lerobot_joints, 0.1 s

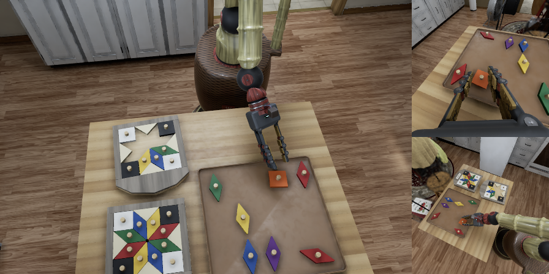R joints -9 -6 37 109 109 20 52, 628 180 96, 63 42 -65, 56 -83 1, 40. Torso joints 66. Base. Camera 1160 16 1025, -54 -7 -84, -11 99 -1
{"j1.pos": -8.5, "j2.pos": -5.9, "j3.pos": 37.0, "j4.pos": 109.0, "j5.pos": 108.9, "j6.pos": 19.9, "j7.pos": 52.3, "grip.pos": 30, "t1.pos": 65.7, "forward.pos": 0.0, "left.pos": 0.0, "turn_left.pos": 0.0}

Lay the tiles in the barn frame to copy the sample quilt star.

{"j1.pos": -14.4, "j2.pos": -0.7, "j3.pos": 33.6, "j4.pos": 107.5, "j5.pos": 104.3, "j6.pos": 18.5, "j7.pos": 56.9, "grip.pos": 30, "t1.pos": 65.7, "forward.pos": 0.0, "left.pos": 0.1, "turn_left.pos": 0.0}
